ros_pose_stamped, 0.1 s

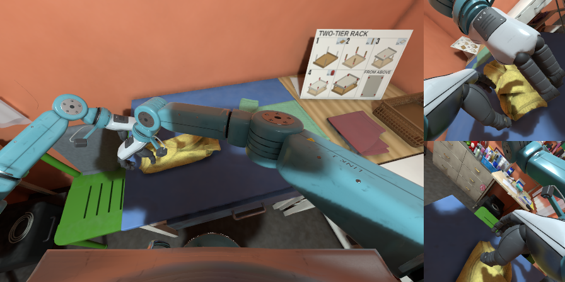R 391 236 846, 0 -3 -100, -22 97 -3, 53, tips 15 13 124, 21 81 126, 4 81 125. L 485 257 847, 3 -8 -100, -31 95 -9, 74, tips 15 -2 125, 21 -91 126, 4 -91 125. Base. Head 0 55. Camera 155 0 1315, 57 0 -82, 0 -100 0
right_pose: {position: {x: 0.3906, y: 0.2358, z: 0.8460}, orientation: {x: 0.113, y: -0.993, z: 0.014, w: 0.001}}
right_gripper: {position: 0.0528}
right_thumb: {thumb_x: 0.0149, thumb_y: 0.0129, thumb_z: 0.1243}
right_index: {index_x: 0.0213, index_y: 0.0806, index_z: 0.1256}
right_middle: {middle_x: 0.0039, middle_y: 0.0809, middle_z: 0.1251}
left_pose: {position: {x: 0.4851, y: 0.2569, z: 0.8469}, orientation: {x: -0.159, y: 0.986, z: -0.043, w: 0.008}}
left_gripper: {position: 0.0740}
left_thumb: {thumb_x: 0.0150, thumb_y: -0.0024, thumb_z: 0.1246}
left_index: {index_x: 0.0214, index_y: -0.0914, index_z: 0.1255}
left_middle: {middle_x: 0.0036, middle_y: -0.0913, middle_z: 0.1253}
base: {forward: 0.0000, left: 0.0000, turn_left: 0.000}
head: {pan: -0.001, tilt: 0.959}

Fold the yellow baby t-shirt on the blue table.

right_pose: {position: {x: 0.3869, y: 0.2458, z: 0.8381}, orientation: {x: 0.121, y: -0.992, z: 0.016, w: -0.002}}
right_gripper: {position: 0.0534}
right_thumb: {thumb_x: 0.0150, thumb_y: 0.0124, thumb_z: 0.1243}
right_index: {index_x: 0.0212, index_y: 0.0812, index_z: 0.1256}
right_middle: {middle_x: 0.0039, middle_y: 0.0807, middle_z: 0.1251}
left_pose: {position: {x: 0.4804, y: 0.2586, z: 0.8384}, orientation: {x: -0.141, y: 0.989, z: -0.047, w: 0.006}}
left_gripper: {position: 0.0776}
left_thumb: {thumb_x: 0.0151, thumb_y: -0.0003, thumb_z: 0.1245}
left_index: {index_x: 0.0213, index_y: -0.0933, index_z: 0.1255}
left_middle: {middle_x: 0.0036, middle_y: -0.0935, middle_z: 0.1253}
head: {pan: -0.002, tilt: 0.958}
